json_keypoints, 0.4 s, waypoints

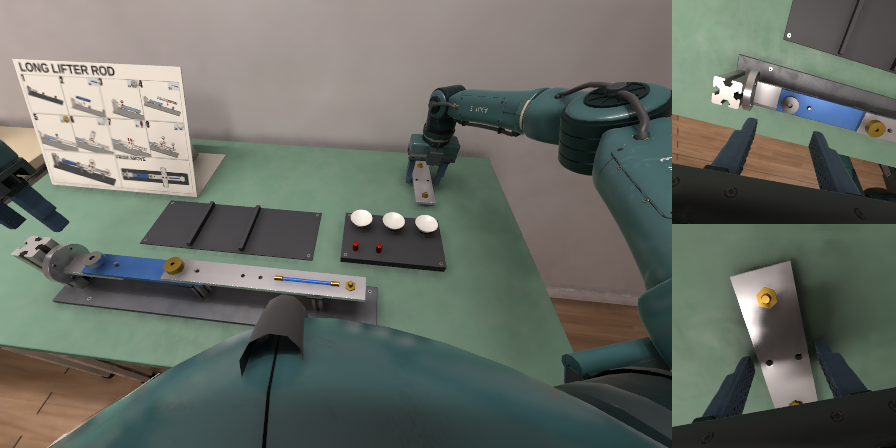R 607 -342 20, -1 0 -100, -27 -96 0, 66. L 416 368 206, 0 0 -100, -24 -97 0, 57. Base. Head -10 50. Camera 105 -13 485, 63 -11 -77, -17 -98 0
{"right": {"points": [607.4, -342.1, 140.1, 618.5, -300.4, 20.2, 594.8, -383.2, 20.1]}, "left": {"points": [415.5, 367.5, 326.4, 406.6, 330.6, 206.2, 425.4, 405.0, 206.5]}, "base": [0.0, 0.0, 0.000], "head": [-0.173, 0.873]}

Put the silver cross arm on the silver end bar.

{"right": {"points": [607.4, -342.1, 140.0, 613.2, -319.6, 20.0, 600.5, -363.9, 19.9]}, "left": {"points": [415.6, 367.8, 326.5, 406.8, 330.8, 206.4, 425.5, 405.3, 206.6]}, "base": [-0.1, 0.0, 0.000]}
